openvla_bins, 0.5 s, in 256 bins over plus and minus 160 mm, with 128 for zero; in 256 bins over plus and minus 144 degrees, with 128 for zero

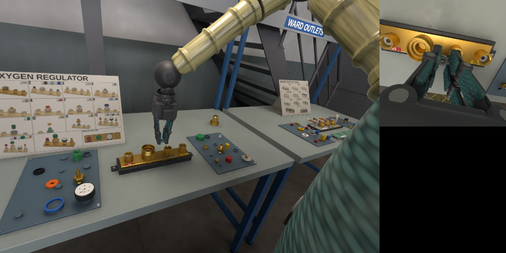R -106 40 651, -15 88 44, 93 -3 38, 15. Camera 1334, 14 -88 -45

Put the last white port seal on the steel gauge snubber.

142 141 145 128 128 128 20
